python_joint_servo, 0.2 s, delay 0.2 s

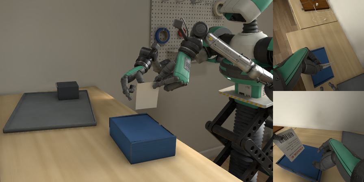R joints 64 21 -45 87 41 -63 64, 655 5 152, 11 60 -79, 99 -12 5, 19, tips 15 21 125, 15 68 126, 6 43 74, -10 40 66, -21 39 59. L joints 75 31 -43 92 45 -97 139, 651 141 224, 53 -60 -60, -20 -78 60, 0, tips 16 -38 125, 17 -48 125, 6 -45 64, -10 -42 57, -22 -41 52. Torso joints 232. Base. Camera 1112 844 430, -47 -85 -26, -88 48 1
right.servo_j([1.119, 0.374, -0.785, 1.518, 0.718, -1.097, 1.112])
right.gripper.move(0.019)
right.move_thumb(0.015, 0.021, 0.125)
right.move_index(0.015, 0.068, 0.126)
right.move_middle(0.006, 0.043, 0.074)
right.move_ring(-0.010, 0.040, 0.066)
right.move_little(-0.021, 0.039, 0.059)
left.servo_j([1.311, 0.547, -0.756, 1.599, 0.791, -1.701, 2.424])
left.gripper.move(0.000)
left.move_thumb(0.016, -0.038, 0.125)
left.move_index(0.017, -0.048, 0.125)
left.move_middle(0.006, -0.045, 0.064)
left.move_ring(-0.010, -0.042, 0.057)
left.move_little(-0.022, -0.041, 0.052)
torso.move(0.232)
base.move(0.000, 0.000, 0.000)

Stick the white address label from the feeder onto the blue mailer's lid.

right.servo_j([1.086, 0.374, -0.762, 1.427, 0.789, -1.030, 1.044])
right.gripper.move(0.008)
right.move_thumb(0.015, 0.029, 0.125)
right.move_index(0.016, 0.061, 0.126)
right.move_ring(-0.010, 0.041, 0.066)
left.servo_j([1.298, 0.381, -0.846, 1.526, 0.618, -1.777, 2.733])
left.move_thumb(0.019, -0.048, 0.121)
left.move_index(0.017, -0.045, 0.123)
left.move_middle(0.007, -0.045, 0.065)
left.move_ring(-0.011, -0.043, 0.057)
left.move_little(-0.021, -0.040, 0.052)
